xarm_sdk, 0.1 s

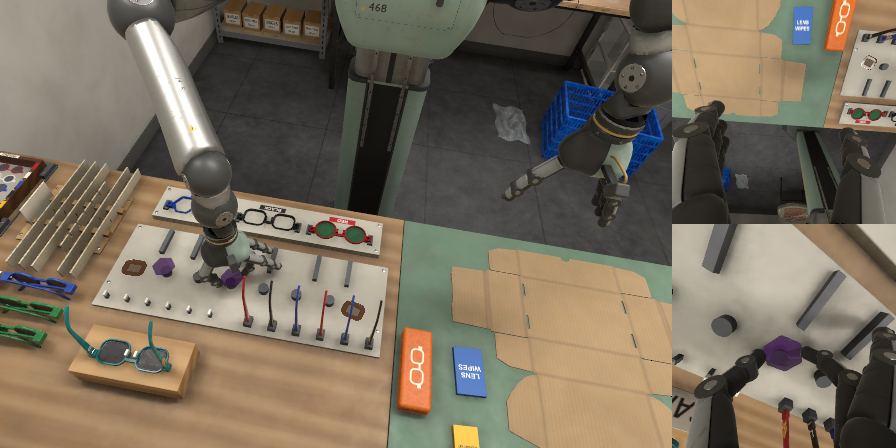R 562 -268 24, 0 1 -100, -61 79 0, 39, tips 0 -30 145, 23 97 134, 0 27 147, -23 97 134. L 486 290 327, 0 0 -100, 0 -100 0, 126, tips 0 76 145, 23 -74 147, 0 -74 147, -23 -74 147. Base. Camera 991 -34 815, -61 -4 -79, -16 98 8
right.set_servo_cartesian([562.0, -267.7, 24.0, 179.7, 0.2, -142.6])
right.set_gripper_position(264)
right.move_thumb(0.0, -29.9, 144.9)
right.move_index(23.0, 96.6, 134.2)
right.move_middle(0.0, 26.9, 146.7)
right.move_ring(-23.0, 96.7, 134.1)
left.set_servo_cartesian([486.3, 290.5, 326.8, -180.0, 0.1, 0.0])
left.set_gripper_position(850)
left.move_thumb(0.0, 75.7, 144.9)
left.move_index(23.0, -74.0, 146.6)
left.move_middle(0.0, -74.0, 146.6)
left.move_ring(-23.0, -74.0, 146.6)
base.move(0.0, 0.0, 0.0)

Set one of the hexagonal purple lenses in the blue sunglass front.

right.set_gripper_position(163)
right.move_thumb(0.0, -27.0, 144.2)
right.move_index(23.0, 93.1, 136.8)
right.move_middle(0.0, 21.6, 145.5)
right.move_ring(-23.0, 92.8, 137.3)
left.set_servo_cartesian([486.3, 290.3, 326.8, -180.0, 0.1, 0.0])
base.move(0.1, -0.1, 0.0)
